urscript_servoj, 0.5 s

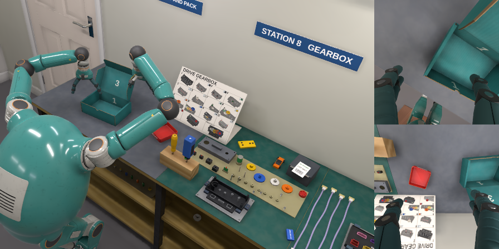R joints 137 66 -66 96 104 -104 -26, 524 -148 295, 24 3 -97, 1 100 3, 126, tips 0 -76 145, 12 74 147, -12 74 147. L joints 107 72 -56 100 -82 103 -7, 523 233 132, 1 0 -100, 48 -88 0, 126, tips 0 75 145, 12 -74 147, -12 -74 147. Torso joints 358. Base. Camera -652 -930 1273, 70 31 -64, 47 -88 9
servoj([2.3859, 1.1520, -1.1576, 1.6682, 1.8115, -1.8197, -0.4516]) # right
rq_move(0) # right
set_thumb([0.000, -0.076, 0.145]) # right
set_index([0.012, 0.074, 0.147]) # right
set_middle([-0.012, 0.074, 0.147]) # right
servoj([1.8727, 1.2581, -0.9826, 1.7511, -1.4378, 1.8062, -0.1199]) # left
rq_move(0) # left
set_thumb([0.000, 0.075, 0.145]) # left
set_index([0.012, -0.074, 0.147]) # left
set_middle([-0.012, -0.074, 0.147]) # left
set_torso([0.358])
set_base([0.000, 0.000, 0.0000])

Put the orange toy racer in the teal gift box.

servoj([2.3858, 1.1542, -1.1569, 1.6700, 1.8123, -1.8192, -0.4515]) # right
servoj([1.8736, 1.2572, -0.9828, 1.7517, -1.4371, 1.8074, -0.1182]) # left
set_index([0.012, -0.074, 0.146]) # left
set_middle([-0.012, -0.074, 0.146]) # left
set_base([-0.003, -0.039, -0.0071])
